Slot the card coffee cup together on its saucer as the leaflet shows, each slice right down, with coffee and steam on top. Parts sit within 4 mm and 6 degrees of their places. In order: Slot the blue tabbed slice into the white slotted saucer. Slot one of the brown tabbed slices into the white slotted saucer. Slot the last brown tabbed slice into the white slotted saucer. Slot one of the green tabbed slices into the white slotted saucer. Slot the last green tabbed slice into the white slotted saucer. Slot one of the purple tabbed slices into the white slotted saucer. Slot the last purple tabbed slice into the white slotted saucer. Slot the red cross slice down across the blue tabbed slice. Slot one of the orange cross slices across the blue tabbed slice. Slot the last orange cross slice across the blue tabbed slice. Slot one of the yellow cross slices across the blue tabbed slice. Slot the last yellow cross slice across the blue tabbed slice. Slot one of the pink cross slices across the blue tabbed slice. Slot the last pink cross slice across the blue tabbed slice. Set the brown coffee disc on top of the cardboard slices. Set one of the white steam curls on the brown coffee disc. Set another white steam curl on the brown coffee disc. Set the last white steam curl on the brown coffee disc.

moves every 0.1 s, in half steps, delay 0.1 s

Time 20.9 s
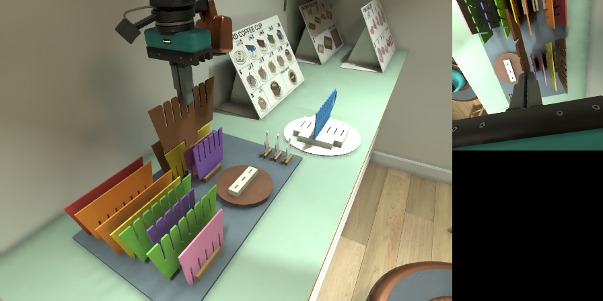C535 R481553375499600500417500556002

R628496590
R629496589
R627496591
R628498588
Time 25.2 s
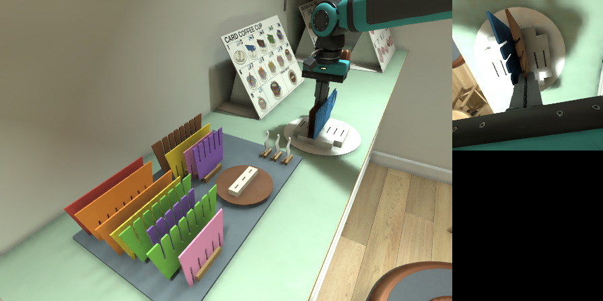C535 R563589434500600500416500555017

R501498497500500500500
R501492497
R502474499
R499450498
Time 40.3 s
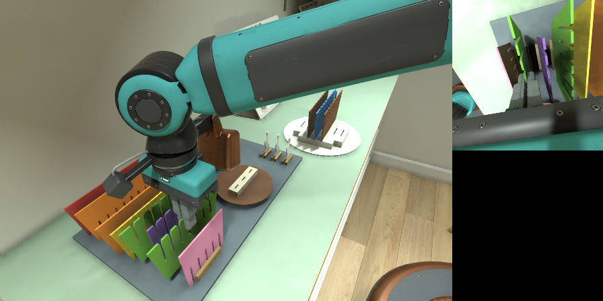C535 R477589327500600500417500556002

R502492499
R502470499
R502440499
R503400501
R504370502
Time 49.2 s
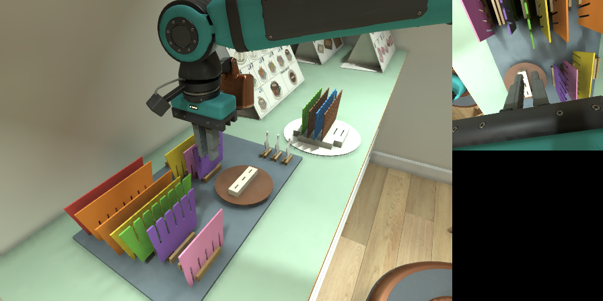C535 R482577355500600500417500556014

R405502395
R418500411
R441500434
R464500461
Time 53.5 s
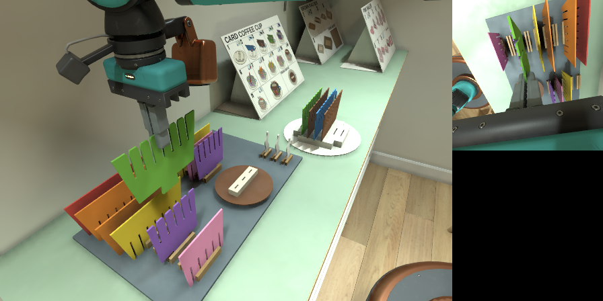C535 R473554343500600500417500556002

R620492595
R621496597
R621498597502498499500
R622498596
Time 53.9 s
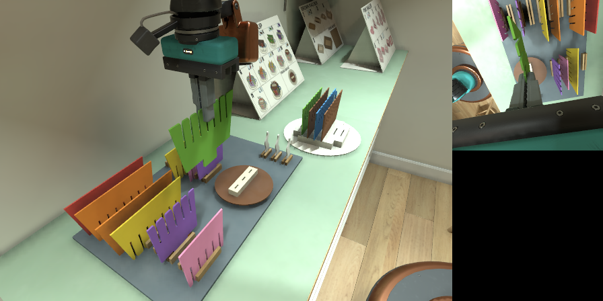C535 R491553358500600499417500556002

R622498596
R621498595
R621498595
R622498594
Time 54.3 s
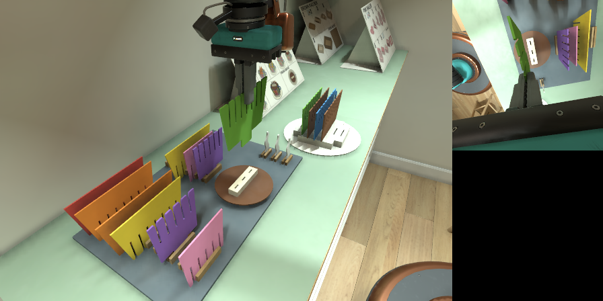C535 R509553373500600499417500555002

R623498596
R623498596
R622498597
R620498595
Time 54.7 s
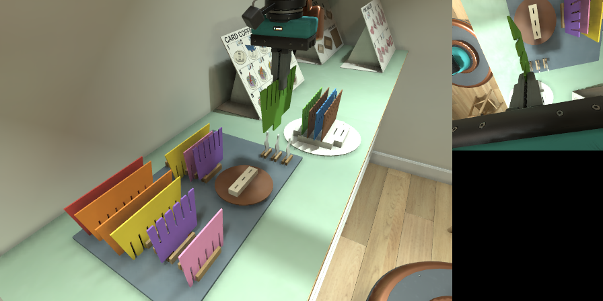C535 R527553387500600499417500555002

R622498594
R622498594
R622498594502498499500
R622498594
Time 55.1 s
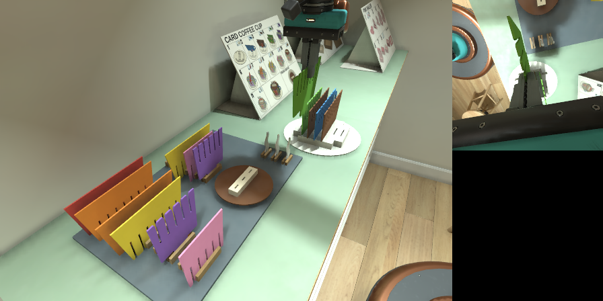C535 R546553402500600499417500555002

R620498596
R619502594
R613506589
R597518576
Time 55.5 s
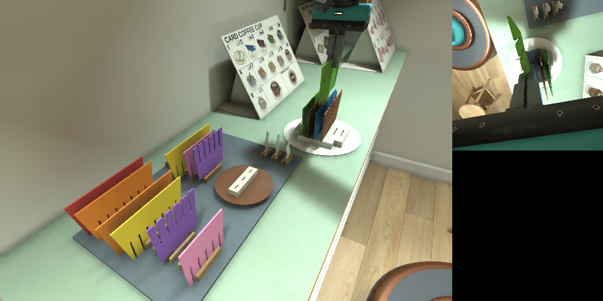C535 R563553416499600499416500555002

R576528558
R547526536
R526516519
hold
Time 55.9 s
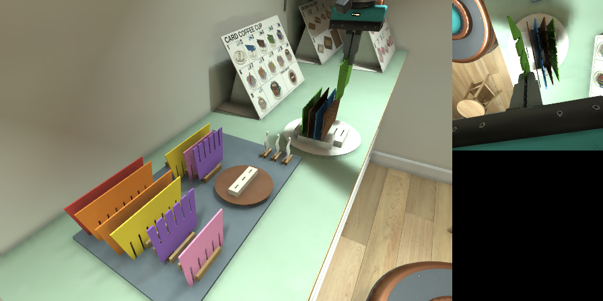C535 R575557425500600499416500555002

R504500499
hold
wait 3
R499498496
hold
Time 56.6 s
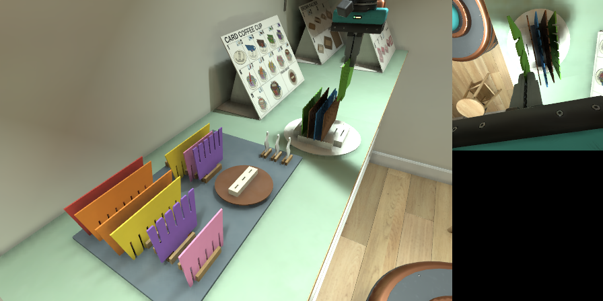C535 R575558426500600500416500555002

hold
hold
hold
R502532496
R501568497
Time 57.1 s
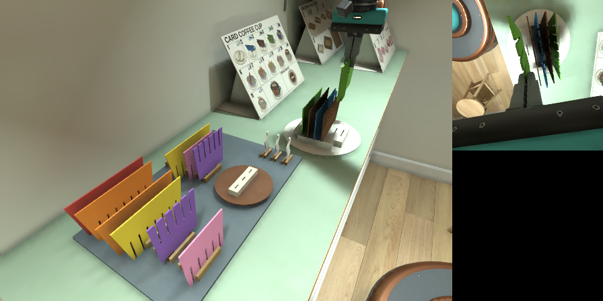C535 R575559426500600500416500555002

R501600497
R501612497
R501604497
R501588497
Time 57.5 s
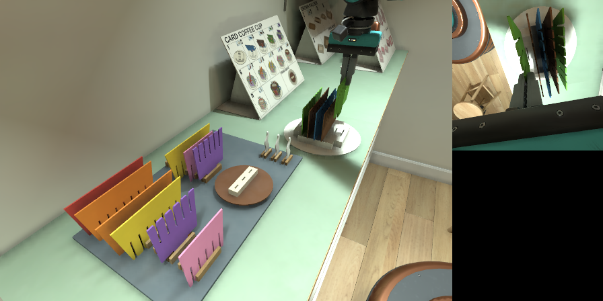C535 R575575426500600499416501554002

R501564497
R501544497
R502532496
R501528497
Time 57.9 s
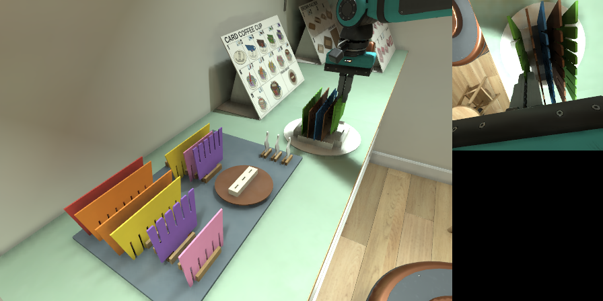C535 R575584425500600500416500554002

R501530497
R501532497
R501526497
hold
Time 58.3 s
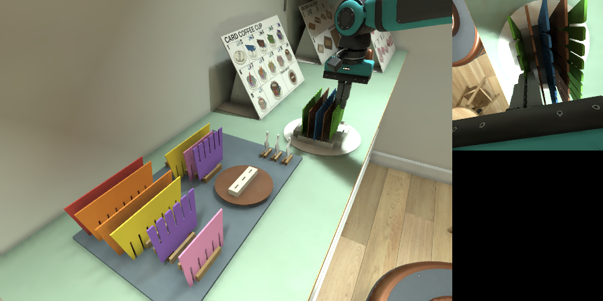C535 R575589426500600500416500554002

hold
hold
R501500497500500500514
R501500497500500500508
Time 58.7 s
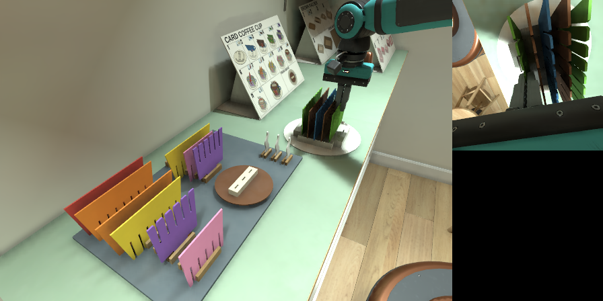C535 R575589426500600500416500555002

hold
hold
R502492499
R502474499
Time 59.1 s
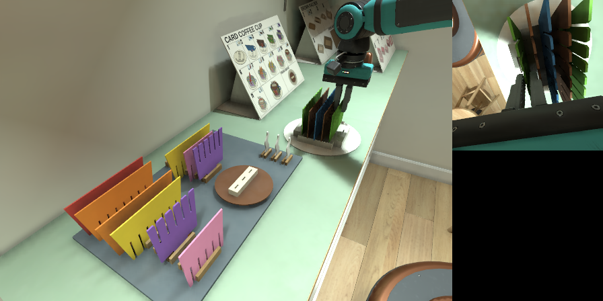C535 R575590425500600500416500555010

R499450496
R490426488
R475414473
R447430448
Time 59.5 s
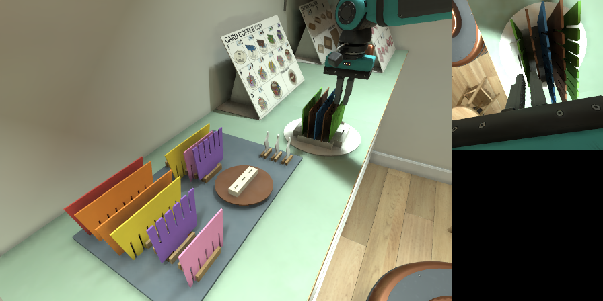C535 R574581424500600500416500555010

R420456425
R400482405
R390494397500500500504
R386498395
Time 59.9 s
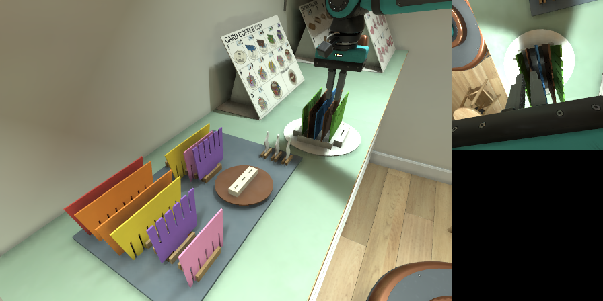C535 R560576413501600501416500555013

R385500394
R385500394
R384502392
R384502392
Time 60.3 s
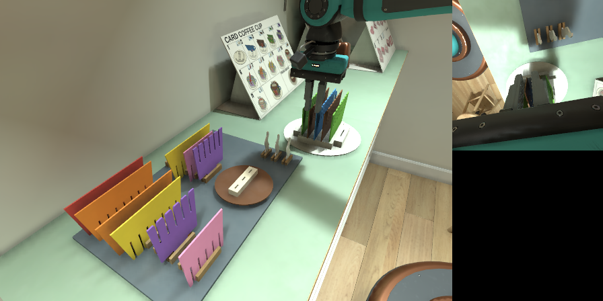C535 R543576397501600501416500555014

R384502392
R384502392498502501500
R385500394
R386500393
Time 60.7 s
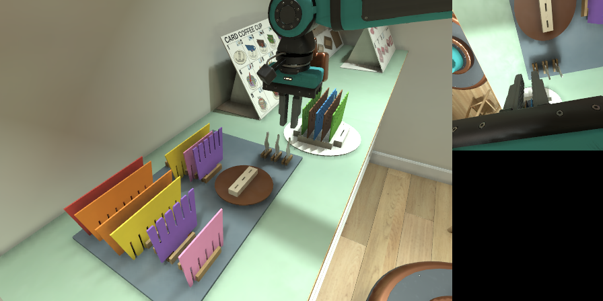C535 R525576381501600501417500555014

R386502393
R385502392
R384502392
R383502393
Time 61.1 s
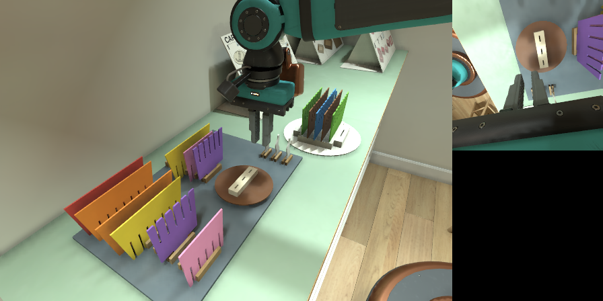C535 R508577365501600501417501555014

R384500392
R383502393
R384502392499502503500
R384502395
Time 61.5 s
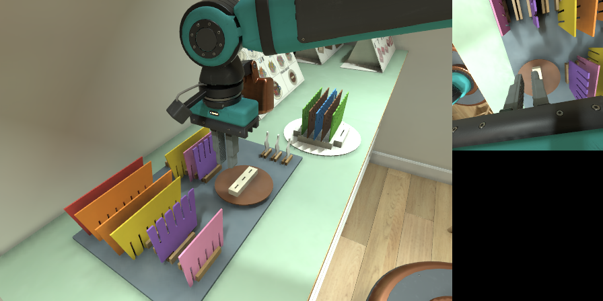C535 R490577349501600501417500555014

R388502397
R401500408
R419500424
R447500451
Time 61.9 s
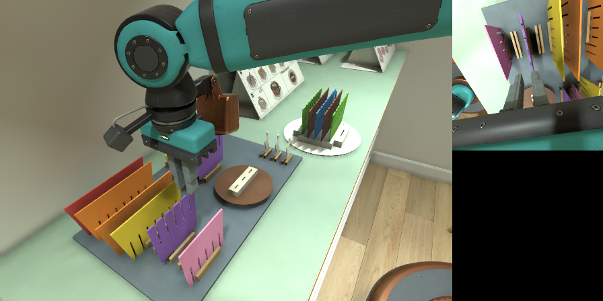C535 R474577334501600501417500556014

hold
hold
hold
hold
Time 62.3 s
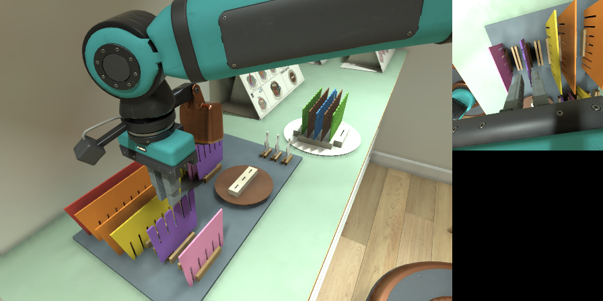C535 R470578331500600501417500556014

hold
hold
hold
R502498503
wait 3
R503496501
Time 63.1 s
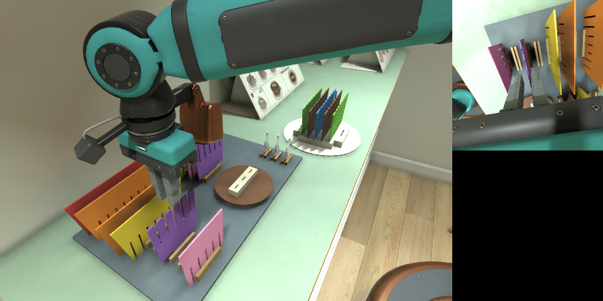C535 R470578332500600501417500556014

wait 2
R503512501
R503528501
R503542501
R503548501
R503546501
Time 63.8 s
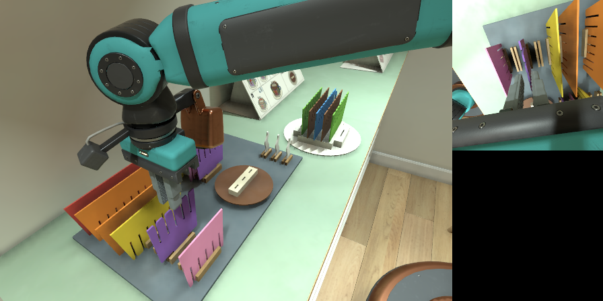C535 R470582332500600501417500556014

R503540501
R503528501
hold
hold
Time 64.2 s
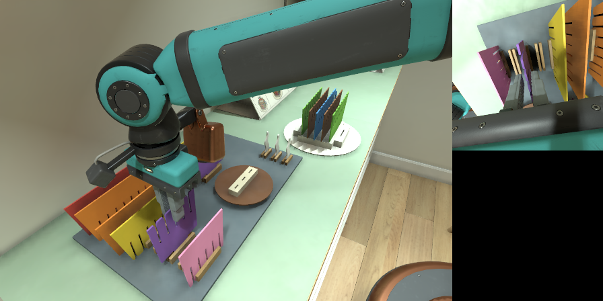C535 R471588332500600500417500556014

R501500502500500500486
hold
hold
hold
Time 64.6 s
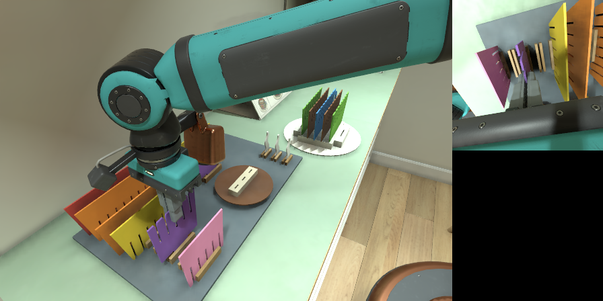C535 R470589332500600500417500556002

R503494501
R503470501
R503440501
R503400501
R503370501
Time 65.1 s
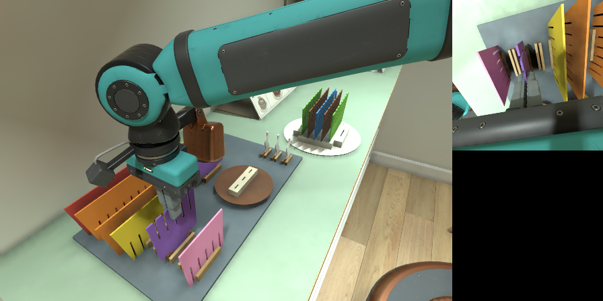C535 R471584332500600501417500556002

R505352504
R513350513
R535372541
R558402572
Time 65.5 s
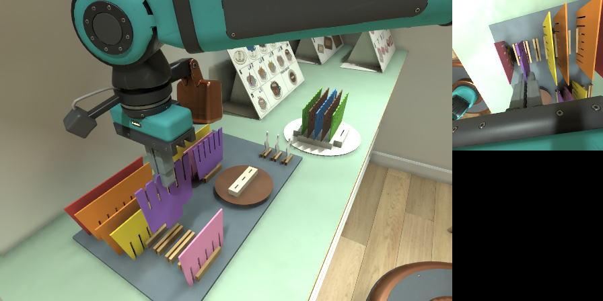C535 R471563333500600501417500556002

R580440600
R590468615
R597486622
R599494624
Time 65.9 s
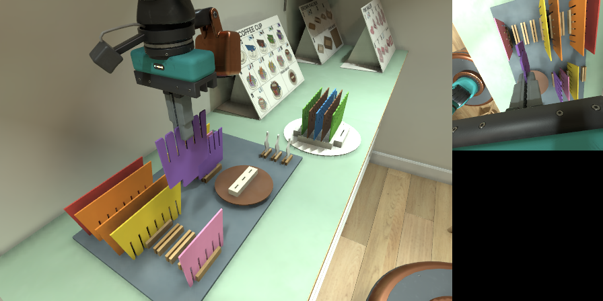C535 R482553347500600500417500556002

R598496624500498500500
R598498624
R600498623
R600500625
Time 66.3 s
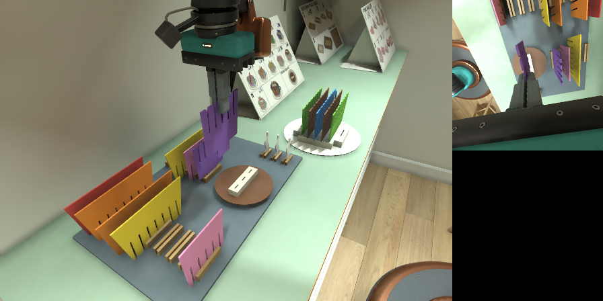C535 R497553366500600499417500555002

R600498626
R600498626
R599498624
R600498623
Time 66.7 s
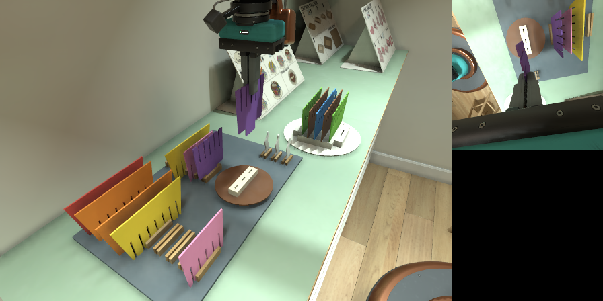C535 R511553385499600499417500555002

R600498623
R600498623
R599500624
R599500624
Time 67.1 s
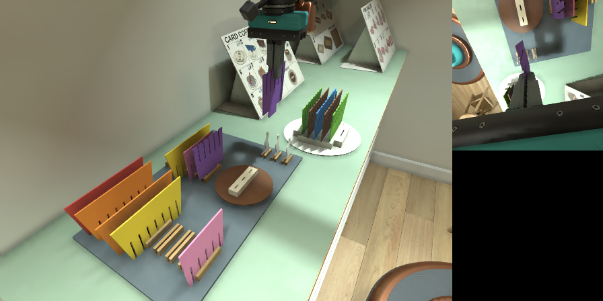C535 R526553403499600499417500555002

R599500624502498499500
R599498624
R597500623
R593506616
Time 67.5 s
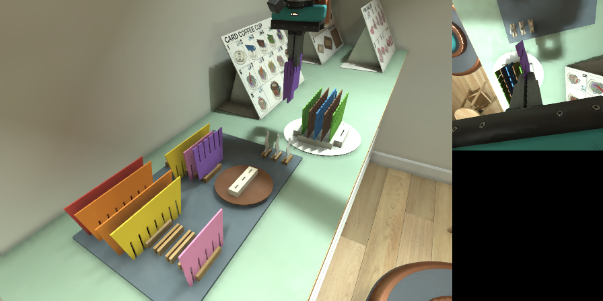C535 R541553422499600499416500555002

R580520598
R563530576
R540528548
hold
